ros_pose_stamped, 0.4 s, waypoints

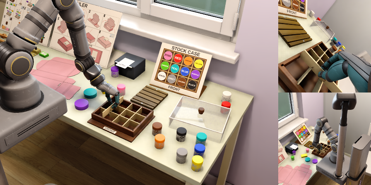R 383 -131 55, 2 -7 -100, 20 -98 7, 0, tips 13 34 104, 17 45 105, 3 44 105. Base. Camera -404 -874 894, 64 50 -58, 62 -78 2
pose: {position: {x: 0.3831, y: -0.1311, z: 0.0547}, orientation: {x: 0.994, y: 0.101, z: 0.004, w: 0.034}}
gripper: {position: 0.0000}
thumb: {thumb_x: 0.0126, thumb_y: 0.0342, thumb_z: 0.1041}
index: {index_x: 0.0172, index_y: 0.0452, index_z: 0.1050}
middle: {middle_x: 0.0032, middle_y: 0.0443, middle_z: 0.1052}
base: {forward: 0.0000, left: 0.0000, turn_left: 0.000}

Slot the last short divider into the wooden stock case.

pose: {position: {x: 0.3834, y: -0.1310, z: 0.0368}, orientation: {x: 0.994, y: 0.101, z: 0.004, w: 0.034}}
thumb: {thumb_x: 0.0147, thumb_y: 0.0606, thumb_z: 0.0901}
index: {index_x: 0.0162, index_y: 0.0277, index_z: 0.0960}
middle: {middle_x: 0.0041, middle_y: 0.0338, middle_z: 0.0992}
